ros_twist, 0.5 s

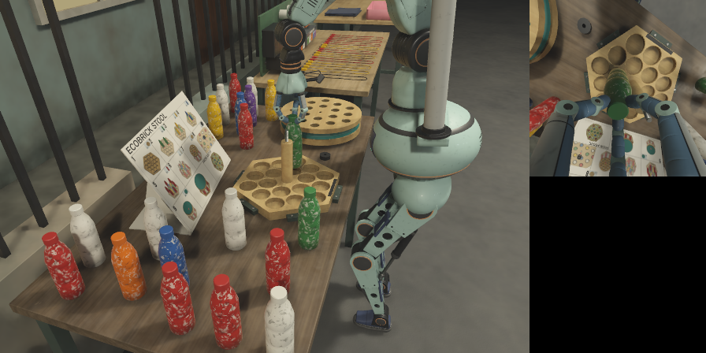R 319 178 222, -3 -1 -100, 0 100 -1, 24, tips 0 -20 145, 18 11 145, -16 10 145. Base. Camera 12 1261 724, 30 -79 -54, -94 -33 -4

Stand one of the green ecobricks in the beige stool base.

twist: {linear: {x: 0.000, y: -0.001, z: -0.071}, angular: {x: 0.00, y: 0.00, z: 0.00}}
gripper: {position: 0.009}
thumb: {thumb_x: 0.000, thumb_y: 0.000, thumb_z: 0.000}
index: {index_x: 0.000, index_y: 0.000, index_z: 0.000}
middle: {middle_x: 0.000, middle_y: 0.000, middle_z: 0.000}
cmd_vel: {linear: {x: 0.000, y: 0.000}, angular: {z: 0.000}}
